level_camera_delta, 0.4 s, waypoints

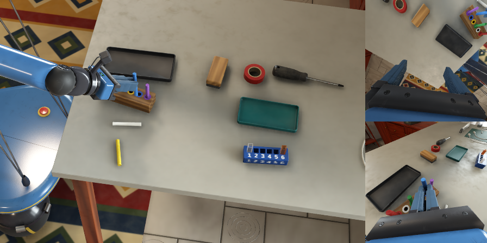R -92 1325 1015, 74 54 39, 55 -18 -81, 9. L 52 1153 1267, 2 100 -1, -96 1 -28, 94. Camera 1424, 3 83 56, 100 -4 0

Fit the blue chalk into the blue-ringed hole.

R509506507520508504498 L500500500
